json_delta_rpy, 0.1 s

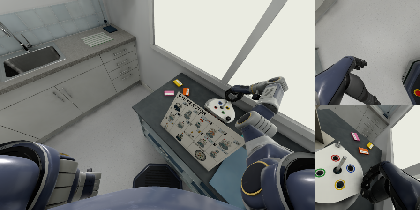R 580 -480 981, 0 0 -100, 74 67 0, 20, tips 15 29 124, 24 63 126, 6 64 126, -10 40 66, -22 39 59. L 29 467 594, -38 -44 -81, -38 -73 57, 96, tips 15 12 123, 21 -106 124, 4 -106 125, -13 -107 122, -28 -104 102. Base. Camera 105 2 1570, 57 2 -82, 4 -100 0

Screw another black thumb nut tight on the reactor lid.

{"right": {"position": {"x": 0.2, "y": 0.4, "z": -0.2}, "rotation": {"roll": 0.0, "pitch": 0.1, "yaw": -5.9}, "grip": 0.01, "thumb": {"thumb_x": 1.9, "thumb_y": 10.4, "thumb_z": -8.8}, "index": {"index_x": -1.2, "index_y": -6.0, "index_z": -3.2}, "middle": {"middle_x": -0.1, "middle_y": -5.9, "middle_z": -3.9}}}
